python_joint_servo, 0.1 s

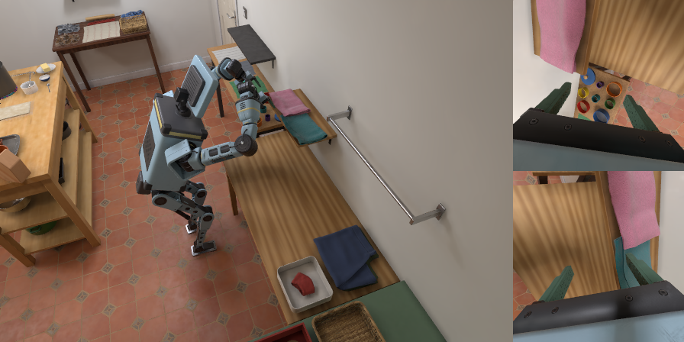R joints 135 26 -66 93 79 -108 -27, 560 -120 1202, 50 1 -86, 86 -1 50, 96. L joints 133 24 -64 92 77 -111 -27, 561 122 1196, 49 1 -87, -87 -1 -49, 96. Torso joints 389. Base. Camera 50 -1559 2349, 20 65 -73, 94 -33 -4
right.servo_j([2.363, 0.446, -1.157, 1.620, 1.375, -1.878, -0.465])
right.gripper.move(0.096)
left.servo_j([2.320, 0.425, -1.110, 1.611, 1.336, -1.931, -0.477])
left.gripper.move(0.096)
torso.move(0.389)
base.move(0.000, 0.000, 0.000)

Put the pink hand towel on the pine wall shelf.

right.servo_j([2.431, 0.537, -1.236, 1.767, 1.489, -1.833, -0.370])
right.gripper.move(0.098)
left.servo_j([2.378, 0.511, -1.182, 1.754, 1.449, -1.895, -0.377])
left.gripper.move(0.098)
torso.move(0.390)
